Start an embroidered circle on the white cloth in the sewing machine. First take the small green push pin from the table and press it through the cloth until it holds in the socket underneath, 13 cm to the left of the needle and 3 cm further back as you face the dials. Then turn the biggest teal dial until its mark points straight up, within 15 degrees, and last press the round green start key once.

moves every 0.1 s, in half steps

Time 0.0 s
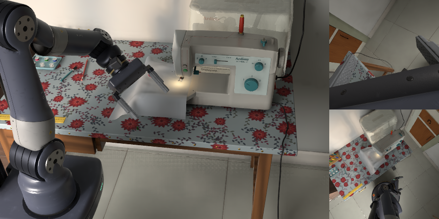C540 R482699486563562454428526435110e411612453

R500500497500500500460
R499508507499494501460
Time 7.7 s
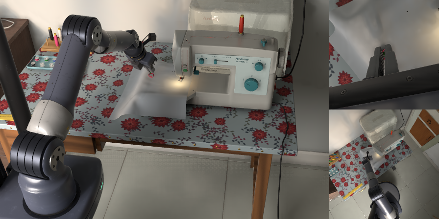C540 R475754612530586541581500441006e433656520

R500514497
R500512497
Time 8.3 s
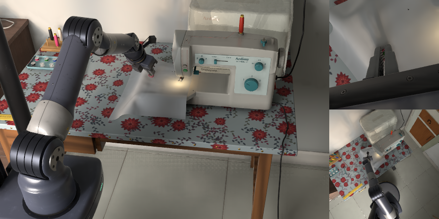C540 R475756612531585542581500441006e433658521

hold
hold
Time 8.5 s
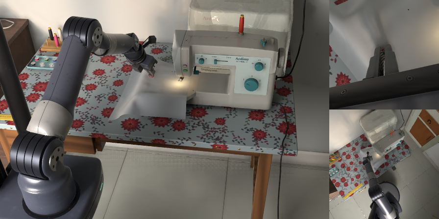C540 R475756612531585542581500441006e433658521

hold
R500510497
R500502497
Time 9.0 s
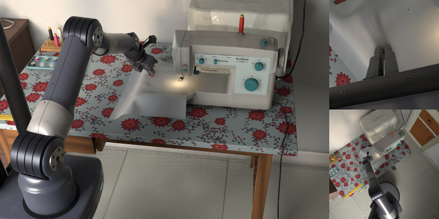C540 R475756612530586542581500441006e433658521

hold
R500496497
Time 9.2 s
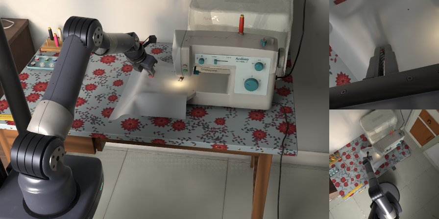C540 R475756612530586542581500441006e433658521

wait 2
R500496497
hold
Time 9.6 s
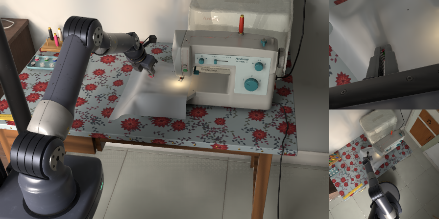C540 R475756612530586542581500441006e434658521

R499496499
hold
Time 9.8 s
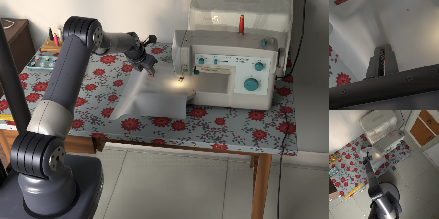C540 R475756612530586541581500441006e433658521

hold
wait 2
R500488497
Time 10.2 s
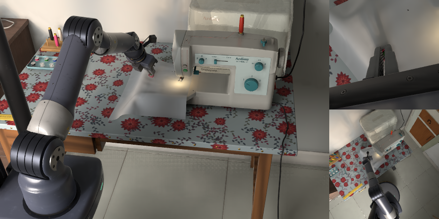C540 R475756612530586541581500441006e433658521

R500480497
R500478497
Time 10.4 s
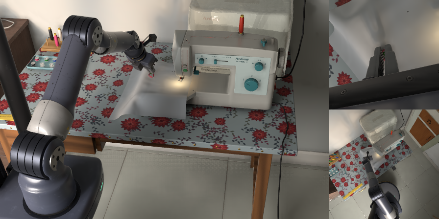C540 R475754612530586542581500441006e433656520

R499492496
R500504497
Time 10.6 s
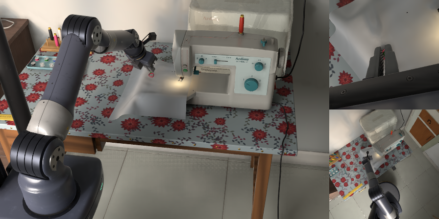C540 R475753611530586541581500441006e433656520

R500512497
R500516497
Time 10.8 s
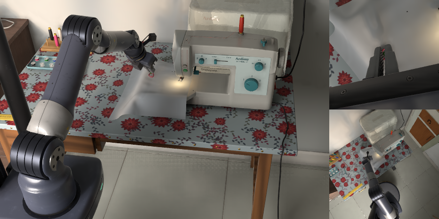C540 R475754611530586541581500441006e433657520

R500514497
R500516497
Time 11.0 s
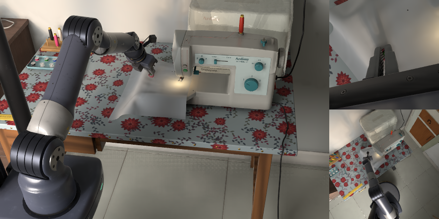C540 R475755612530586542581500441006e433657521

R499522496
R500528497
